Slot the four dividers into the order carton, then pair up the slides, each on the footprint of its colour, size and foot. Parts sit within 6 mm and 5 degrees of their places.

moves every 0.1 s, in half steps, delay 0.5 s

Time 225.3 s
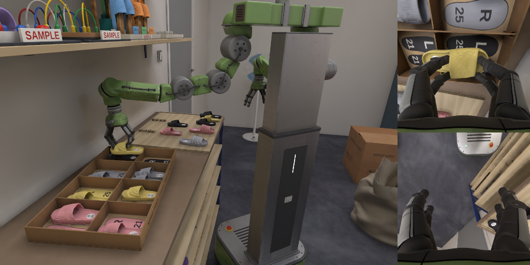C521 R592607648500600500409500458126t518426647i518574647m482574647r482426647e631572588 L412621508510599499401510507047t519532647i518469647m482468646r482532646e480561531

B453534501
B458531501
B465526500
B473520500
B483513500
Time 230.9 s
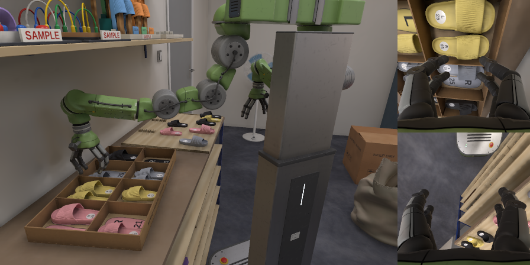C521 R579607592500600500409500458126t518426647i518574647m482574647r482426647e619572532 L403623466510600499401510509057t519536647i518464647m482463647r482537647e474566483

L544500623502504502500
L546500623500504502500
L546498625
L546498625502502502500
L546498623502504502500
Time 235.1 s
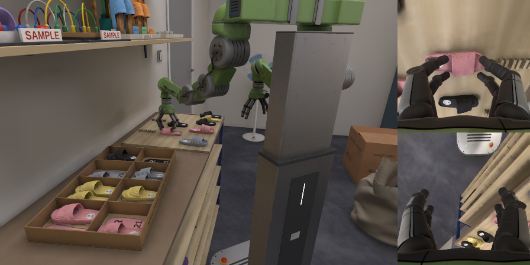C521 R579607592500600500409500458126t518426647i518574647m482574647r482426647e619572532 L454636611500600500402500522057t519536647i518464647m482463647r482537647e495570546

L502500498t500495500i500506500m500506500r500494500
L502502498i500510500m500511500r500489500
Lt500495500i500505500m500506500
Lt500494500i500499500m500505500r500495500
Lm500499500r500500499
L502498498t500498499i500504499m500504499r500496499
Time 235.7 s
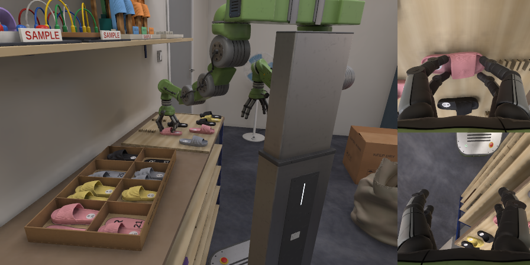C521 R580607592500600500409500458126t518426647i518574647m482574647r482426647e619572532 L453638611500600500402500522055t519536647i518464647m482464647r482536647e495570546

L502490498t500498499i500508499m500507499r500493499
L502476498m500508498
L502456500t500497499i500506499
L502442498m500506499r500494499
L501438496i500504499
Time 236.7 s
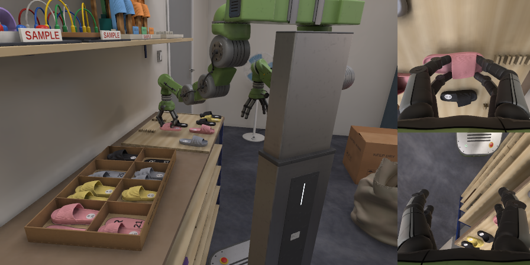C521 R580607592500600500409500458126t518426647i518574647m482574647r482426647e619572532 L454627611500600500402500522044t519530646i518470647m482471647r482529647e495569546

L486500371498496500500
L487500369
L487500367498496498500
L487500367
L489502366498496500500
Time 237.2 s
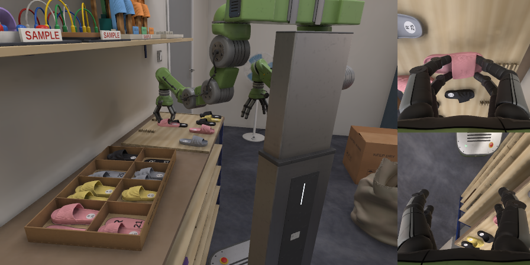C521 R579607592500600500409500458126t518426647i518574647m482574647r482426647e619572532 L451620594499600501402499521044t519529646i518470646m482471647r482529647e497574533

L491502366
L491500368498496498500
L493500368
L493502366498498500500
L495502366498496500500
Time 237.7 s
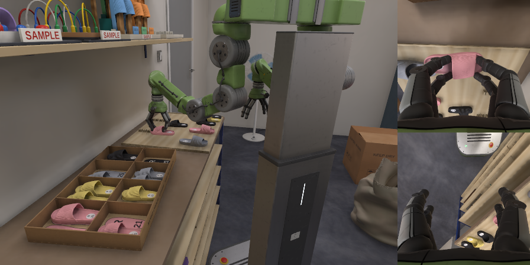C521 R579607592500600500409500458126t518426647i518574647m482574647r482426647e619572532 L447620560499600501402499517044t519529646i518470646m482471647r482529647e505580512

L497500365
Re500502500 L499500365496496501500e529484472
L499500365
L501502367498496500500
L501502367
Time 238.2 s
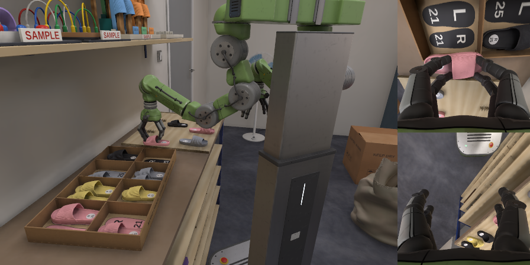C521 R579607592500600500409500458126t518426647i518574647m482574647r482426647e619572532 L445620526500600501401499514043t519529646i518470646m482472647r482529647e514580498

L501500365498498498500
L503500365498496498500
L505502366
L507500366496496501500
L509500368
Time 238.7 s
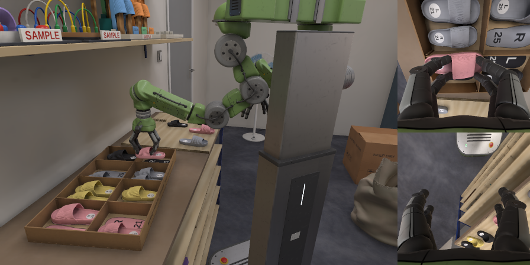C521 R579607592500600500409500458126t518426647i518574647m482574647r482426647e619572532 L445620492499600501401499511043t519529646i518470646m482472647r482529647e519578492

L509504378498498500500
L508508392498498500500
L507510414
L506512439498498500500
L504510465
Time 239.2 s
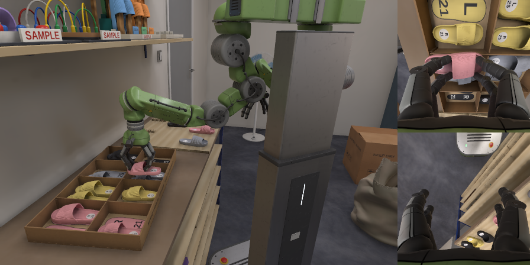C521 R579607592500600500409500458126t518426647i518574647m482574647r482426647e619572532 L446620458500600501400500508043t519529646i518470646m482472647r482529647e514575486

L502506484
L503502494
hold
hold
hold
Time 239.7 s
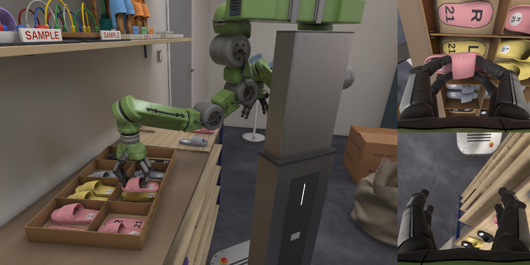C521 R579607592500600500409500458126t518426647i518574647m482574647r482426647e619572532 L447623438500600501400500507043t519529646i518470646m482472647r482529647e510575480

hold
hold
L500498502
L502498504
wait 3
B497503500
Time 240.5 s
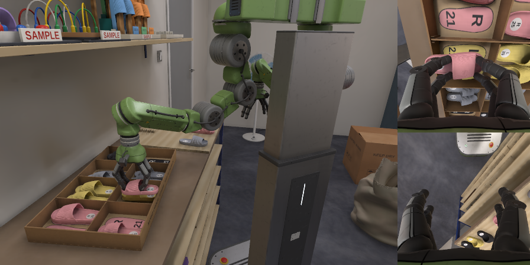C521 R579607592500600500409500458126t518426647i518574647m482574647r482426647e619572532 L447623437500600500400500507043t519529646i518470646m482472647r482528647e509575479

B487511499
L500500498t500499500r500494498 B475522497
B466529496
B463532496
B467527497
B479518498
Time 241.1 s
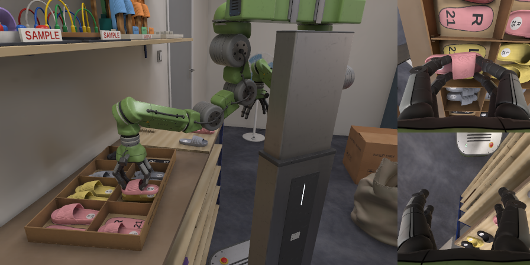C521 R579607592500600500409500458126t518426647i518574647m482574647r482426647e619572532 L447623437500600500400500507043t519529646i518470646m482472647r482528647e509575479

hold
hold
hold
hold
hold
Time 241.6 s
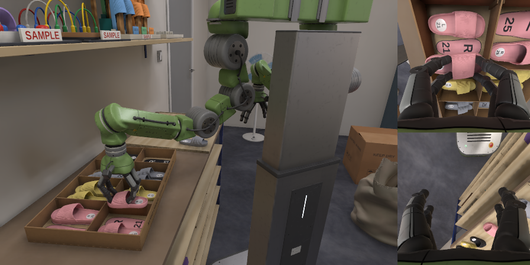C521 R574606568500600501409501459126t518426647i518574647m482574647r482426647e613572509 L439624415500600501400500508043t518528646i518470646m482472647r482528646e503575457

hold
hold
hold
hold
hold
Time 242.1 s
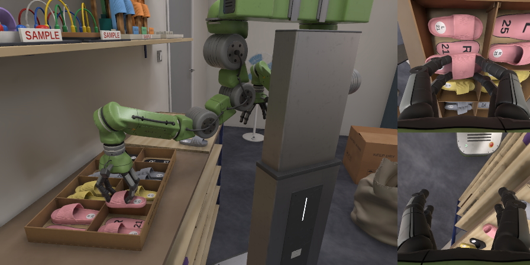C521 R575608572500600499409500459126t518426647i518574647m482574647r482426647e613572510 L440623419500600500400500508043t518528646i518470646m482472647r482528646e503575458

L502500502
L501506494
L503516490500502500500
L503526492
L501536496
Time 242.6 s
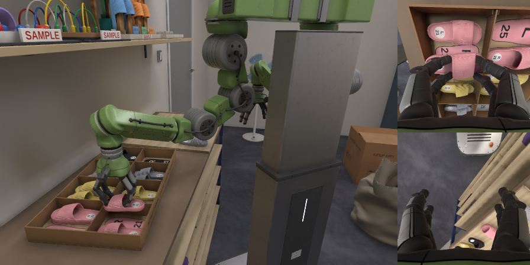C521 R574607569500600500409500459126t518426647i518574647m482574647r482426647e613572509 L440623416500600500400500508043t518528646i518470646m482472647r482528646e503575458

L502542500
L502544502
L502540502
L502530500
L502520500
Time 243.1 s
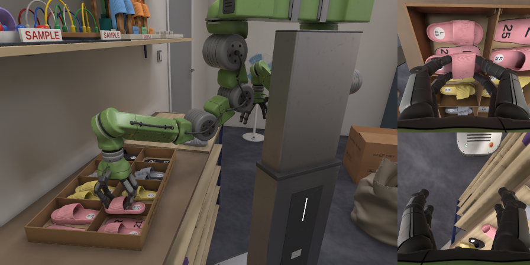C521 R574607569500600500409500459126t518426647i518574647m482574647r482426647e613572509 L440628415500600500400500509042t518528646i518470646m482472647r482528646e503577457

L502510500
hold
hold
Lm500503499r500497500
Li500501500m500501500r500499500
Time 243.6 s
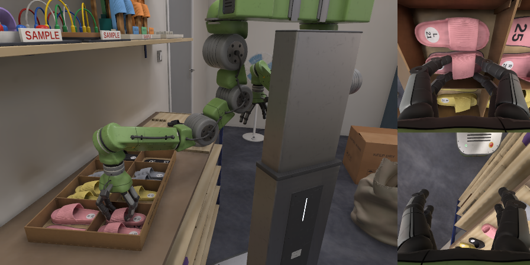C521 R574607569500600500409500459126t518426647i518574647m482574647r482426647e613572509 L440638415500600500400500509042t518528646i518470646m482472647r482528646e503581458

Lt500501500i500499500m500499500r500501500
Lt500502500i500498500m500498500r500501500
Lt500503500i500498500m500498500r500502500
Li500498500m500497500r500502500
Li500498500m500498500
Lt500501500i500499500m500497500r500502500
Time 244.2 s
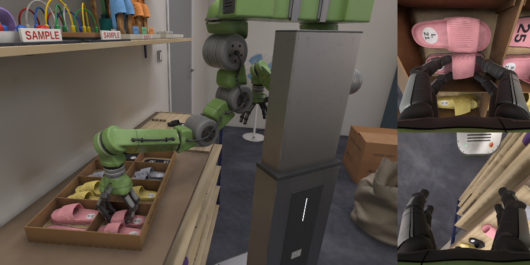C521 R574607569500600500409500459126t518426647i518574647m482574647r482426647e613572509 L440639415500600500400500509043t518529646i518470646m482472647r482528646e504581458

L502496500r500502500
L502488500t500501500
L502476500
L500460500
L500446502
L501440508
L500444518500502500500
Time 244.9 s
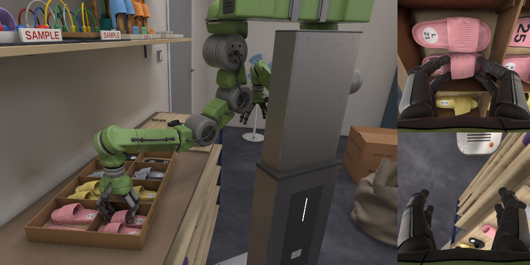C521 R574607569500600500409500459126t518426647i518574647m482574647r482426647e613572509 L440638415500600500400500509049t518532646i518467646m482468647r482532646e504581458

L494458545
L490474576500502500500
L487486604500502502500
L489494622
L492498630502504502500
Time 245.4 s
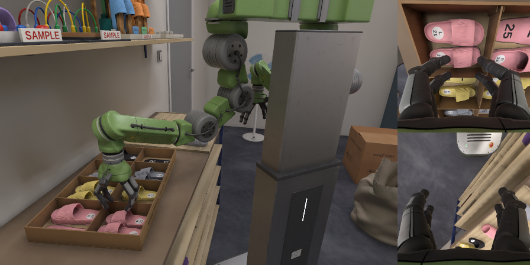C521 R574607569500600500409500459126t518426647i518574647m482574647r482426647e613572509 L440625417500600500400500509049t518532646i518467646m482467647r482532646e503576458

L497500631502504502500
L503500631502504502500
L509500632502502504500
L514500629502502504500
L520500628504504501500
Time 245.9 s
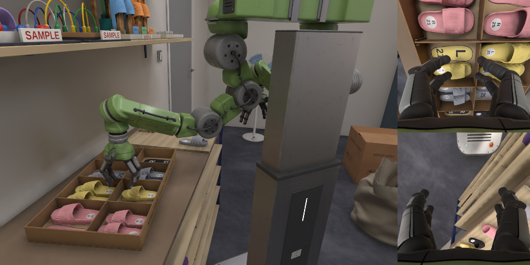C521 R574607569500600500409500459126t518426647i518574647m482574647r482426647e613572509 L437621444498600499401499512049t518532646i518467646m482467647r482532646e509577466

L526500628504504501500
L533500629
L538500626502502502500
L542500624502504502500
L550500621502504502500
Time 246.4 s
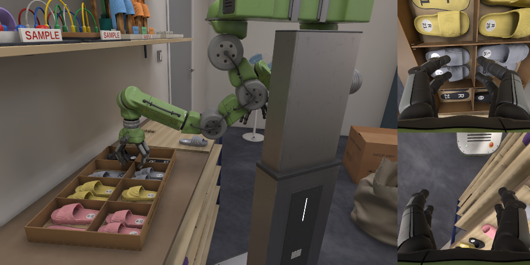C521 R574607569500600500409500459126t518426647i518574647m482574647r482426647e613572509 L438621474496600499401496514049t518532646i518467646m482467647r482532646e514580471

L555498618504504501500
L563500615
L567498612502504502500
L572500610502504502500
L578500607
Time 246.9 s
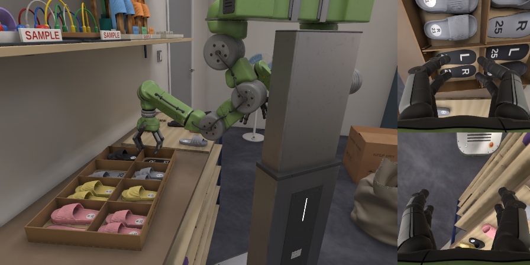C521 R574607569500600500409500459126t518426647i518574647m482574647r482426647e613572509 L448621507494600500402494517049t518532646i518467646m482467647r482532646e516582473

L582500603502502502500
L585498600502504502500
L591500595
L592502591504504499500
L589506579
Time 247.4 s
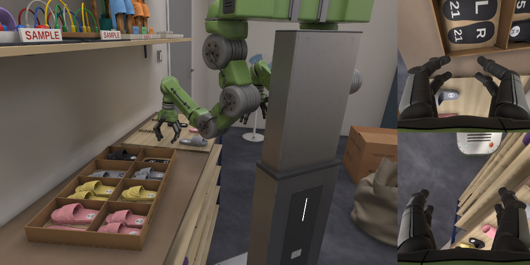C521 R574607569500600500409500459126t518426647i518574647m482574647r482426647e613572509 L467621540492600501402492520049t518532646i518467646m482467647r482532646e515584481

L582510570502502502500
L563514552502502500500
L545514537502502500500
L527512519
L513508508
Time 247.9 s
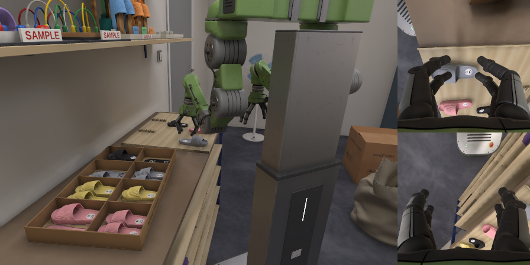C521 R574607570500600500409500459126t518426647i518574647m482574647r482426647e613572509 L490622564490600502403490523049t518532646i518467646m482467647r482532646e516585493

hold
hold
hold
hold
hold
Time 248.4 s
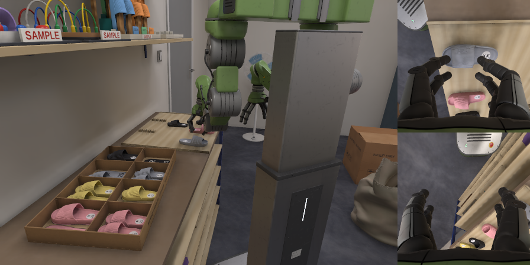C521 R574607570500600500409500459126t518426647i518574647m482574647r482426647e613572509 L501626573489599502403489524049t518532646i518467646m482467647r482532646e518586499

L498498496
hold
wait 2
L499506496t500506500i500494500m500494500r500506500
L499512496
L497522494
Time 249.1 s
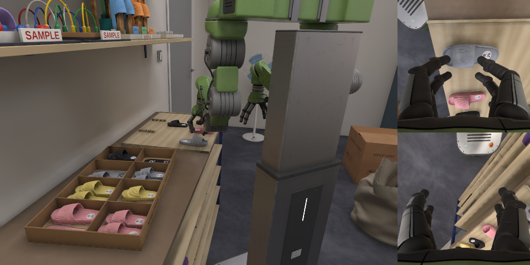C521 R574607570500600500409500459126t518426647i518574647m482574647r482426647e613572509 L500626573490599503403490524049t518532646i518467646m482467647r482532646e518586498

L498528496
L498532496
L500530498
L502524498
L502516498
hold
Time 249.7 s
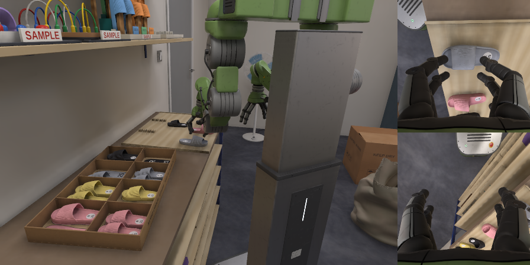C521 R574607570500600500409500459126t518426647i518574647m482574647r482426647e613572509 L500629572490599502403490524060t519538646i518462646m482462647r482538646e518588497

L500502498
hold
hold
Lt500497500i500503500m500503500r500497500
L500500498t500495500i500505500m500505500r500495500
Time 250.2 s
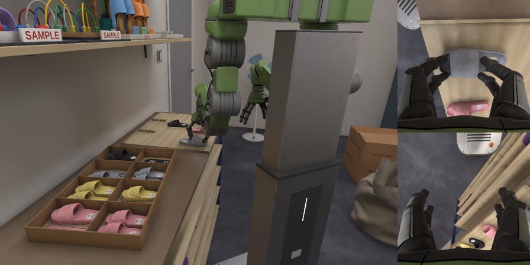C521 R574607570500600500409500459126t518426647i518574647m482574647r482426647e613572509 L500636572490599502403490524061t519538646i518461646m482462647r482538646e518589496

hold
Lt500496500i500505500m500505500r500495500
Lt500499500i500502500m500502500r500498500
L502498498t500498500i500505499m500505499r500495499
L502488498
L502476498
L500460498i500503500r500496500
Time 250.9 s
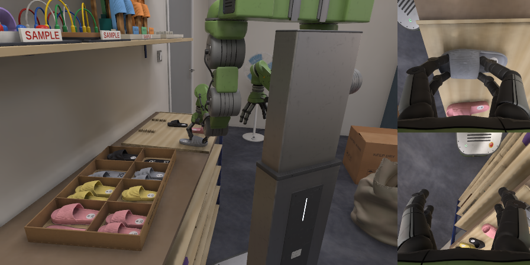C521 R574607570500600500409500459126t518426647i518574647m482574647r482426647e613572509 L500636572490599503403490524052t518534646i518466646m482466647r482534646e518590496

L500446498
L500438498t500498500
L495440495500496500500
L480454482500480500500
L464470468500464500500
L441486449498444500500
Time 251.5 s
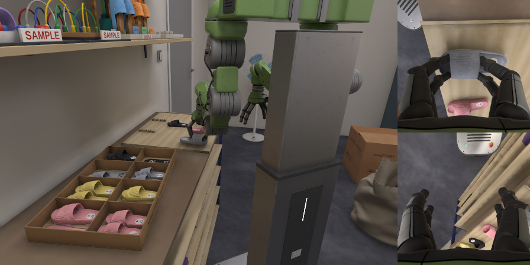C521 R574607570500600500409500459126t518426647i518574647m482574647r482426647e613572509 L500630572490599503403489524051t518534646i518467646m482467646r482534646e518587497

L425494437498428500500
L416498428500418500500
L414500428500416500500
L414500426498414500500m500503500
L414500428498414500500
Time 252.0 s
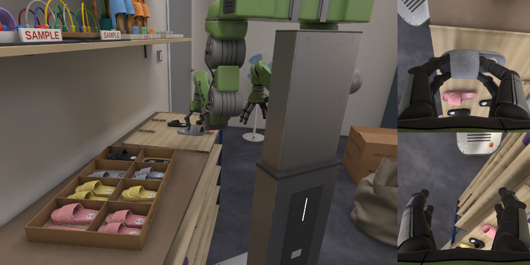C521 R574607570500600500409500459126t518426647i518574647m482574647r482426647e613572509 L496619569490599502401489511051t518533646i518467646m482467646r482533647e517583497

L414500428498416500500
L412500427498416500500
L414498426500416502500
L414498428500416502500
L414498428498416502500
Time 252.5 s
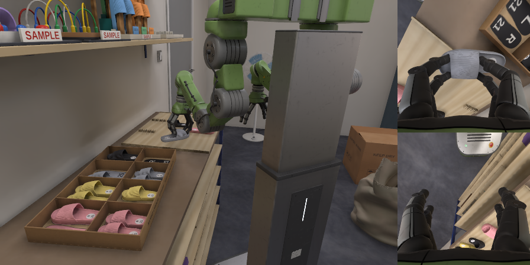C521 R574607569500600500409500459126t518426647i518574647m482574647r482426647e613572509 L475618551492600495418490443050t518533646i518467646m482467646r482533647e512583490

L414498426498416500500
L416498426498418500500
L414498426500416502500
L414498426500416502500
L414498426498416502500
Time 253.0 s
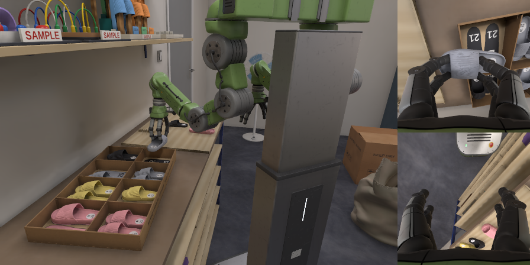C521 R574607569500600500409500459126t518426647i518574647m482574647r482426647e613572509 L449618531500600490489490401050t518533646i518467646m482467646r482533647e503579487

L416498428498416502500
L418498430498418502500
L423500433500424502500
L432504440500434502500
L448508454500448502500
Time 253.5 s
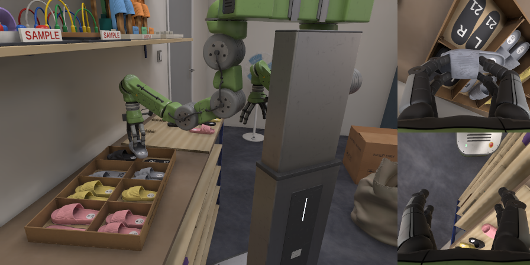C521 R574607569500600500409500459126t518426647i518574647m482574647r482426647e613572509 L427618512507599492561490421050t518533646i518467646m482467646r482533647e488577485

L464508468498462502500
L482506484498478502500
L493502493500490502500
L500500498
hold
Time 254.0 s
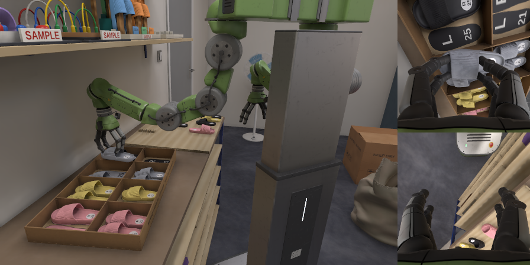C521 R574607569500600500409500459126t518426647i518574647m482574647r482426647e613572509 L406620495511599498597489478050t518533646i518467646m482467646r482533647e471577480

hold
L504498499
L504500499
L504504499
L504508499500498500500
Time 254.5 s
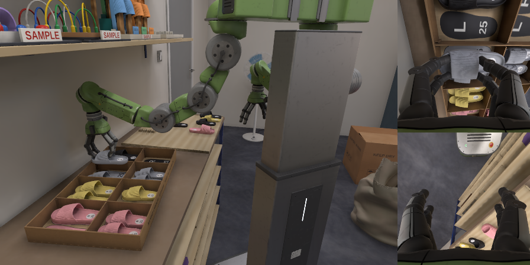C521 R574607569500600500409500459126t518426647i518574647m482574647r482426647e613572509 L402621491511599499599489492050t518533646i518467646m482467646r482533647e469577479

L504518499
L504530498498498502500
L504538498
L504542499
L502542500
L502536500
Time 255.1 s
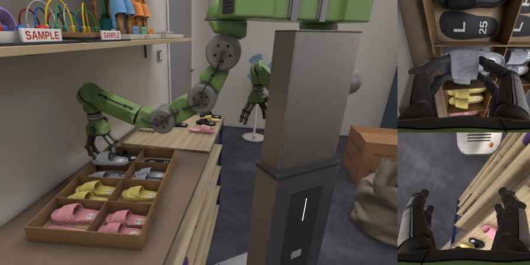C521 R574607569500600500409500459126t518426647i518574647m482574647r482426647e613572509 L402623491511599499599489493050t518533646i518467646m482467646r482533647e470579479

L502526498
L504516498
L504506499
hold
hold
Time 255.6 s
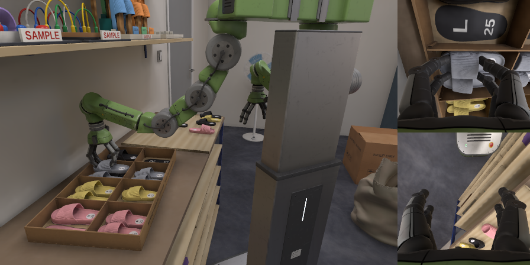C521 R574607569500600500409500459126t518426647i518574647m482574647r482426647e613572509 L402634491510599499599490494050t518533646i518467646m482467646r482533647e471583479

hold
Li500501500m500501500r500499500
Lt500501500i500500501m500500501r500500501
Li500499500m500499500r500501500
Lt500502500i500498500m500498500r500502500
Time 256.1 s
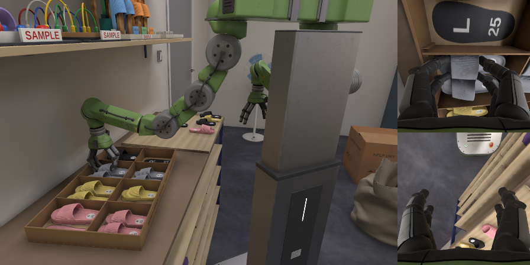C521 R574607569500600500409500459126t518426647i518574647m482574647r482426647e613572509 L403637491510599499599490494051t518533646i518467647m482466647r482533647e472583479

Lt500503500i500497499m500498499r500503499
Lt500503500i500497500m500497500r500503500
Li500497500m500498500
hold
L502492498
L502482498
L502468500r500501500
L502454500
L504444501
L507444505500504500500
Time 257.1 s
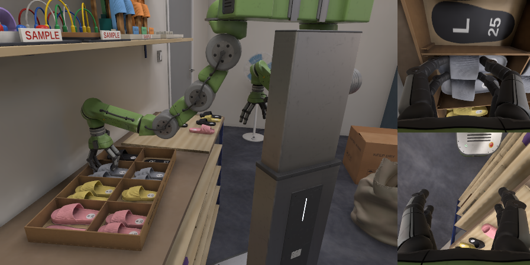C521 R574607569500600500409500459126t518426647i518574647m482574647r482426647e613572509 L403637491510599499599490493057t518536646i518464646m482464647r482536647e472583479

L521454520500518500500
L540472541500538502500
L559486565500556502500
L573494583502572504500
L580496593502580504500
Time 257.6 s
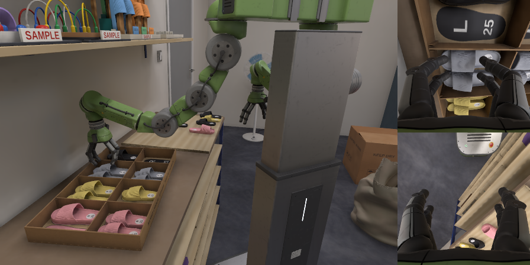C521 R574607569500600500409500459126t518426647i518574647m482574647r482426647e613572509 L403627492509600499599490493057t518536646i518463646m482464647r482536647e471581480

L583498594502582504500
L583498596504582501500
L581500595504584501500
L581500595504584501500
L581500595506582499500
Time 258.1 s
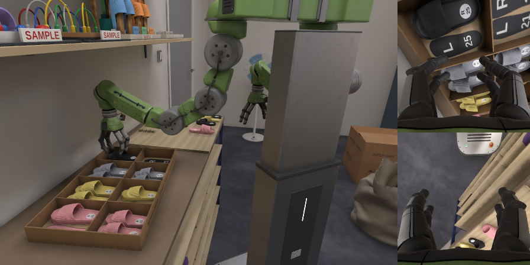C521 R574607569500600500409500459126t518426647i518574647m482574647r482426647e613572509 L413622504506600497590493456057t518536646i518463646m482464647r482537647e480582484

L583498594506582499500
L583498594506582499500
L581498595508582499500
L581498595508582497500
L580498593506582497500
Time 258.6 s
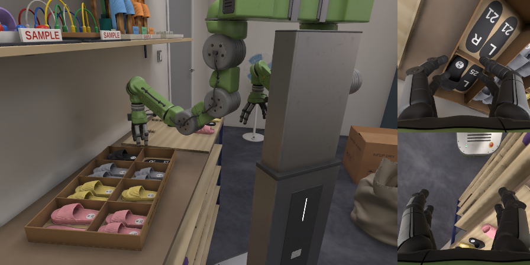C521 R574607569500600500409500459126t518426647i518574647m482574647r482426647e613572509 L434622530500600496535497406057t518536646i518463646m482464647r482537647e494584490

L581498595505582495500
L579498595505582495500
L579498595505582495500
L581500595503582496500
L579500595503582496500
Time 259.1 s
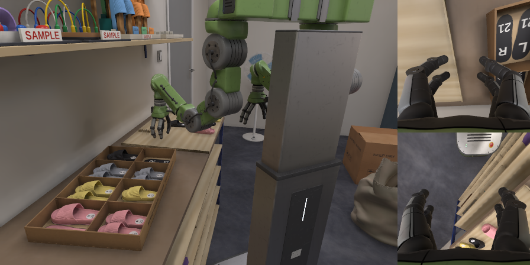C521 R574607569500600500409500459126t518426647i518574647m482574647r482426647e613572509 L458622557500600502455502411057t518536646i518463646m482463647r482537647e502583499

L576502589503578494500
L569506582503572494500
L555510568501558496500
L541512549502544498500
L526512531502528498500
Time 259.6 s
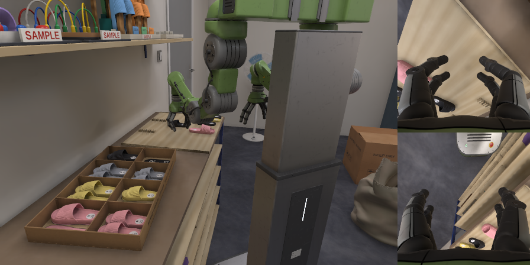C521 R574607570500600500409500459126t518426647i518574647m482574647r482426647e613572509 L479622582506600501406506466057t518536646i518463646m482463647r482537647e505577514

L512510515502514500500
L504504503502506500500
hold
L500500498
hold
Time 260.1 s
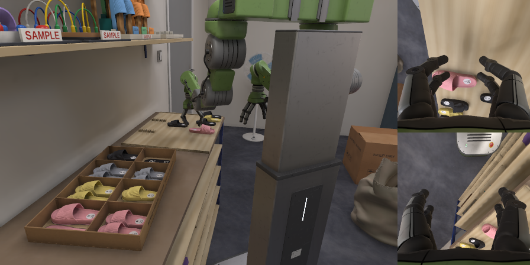C521 R574607570500600500409500459126t518426647i518574647m482574647r482426647e613572509 L494625600510599497403510520057t518536646i518463646m482463647r482537647e507570528

hold
B501499500
B507495500
B515488500
B524481500
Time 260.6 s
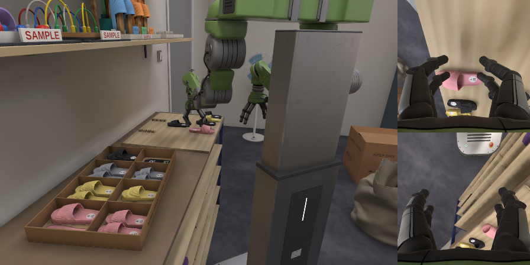C521 R574607569500600500409500459126t518426647i518574647m482574647r482426647e613572509 L495626602510599497404510524057t518536646i518463646m482463647r482537647e508570529

B532476500
B540471500
B545466500
B549462500
B552460500
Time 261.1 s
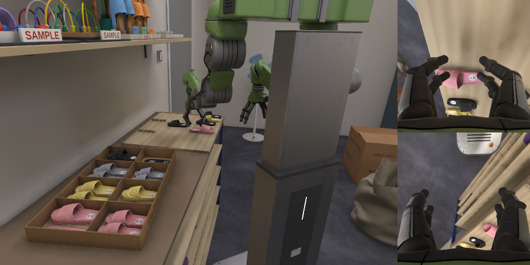C521 R575606573500600500409500459126t518426647i518574647m482574647r482426647e615572516 L496625606510599498404511524057t518536646i518463646m482463647r482537647e509570536

B555458500
B556457500
B556457499
B553459499
B551461500
